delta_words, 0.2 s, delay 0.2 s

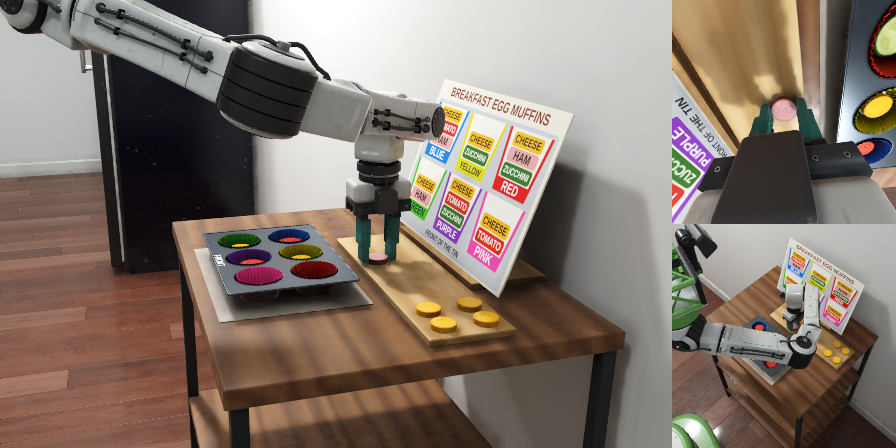R 68 414 1140, 0 100 0, -96 0 -29, 36. Base. Camera 442, 0 31 95, 100 0 0

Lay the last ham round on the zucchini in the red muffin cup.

R left 1 up 11 near 1 tipaway 0 close 2 B500500500
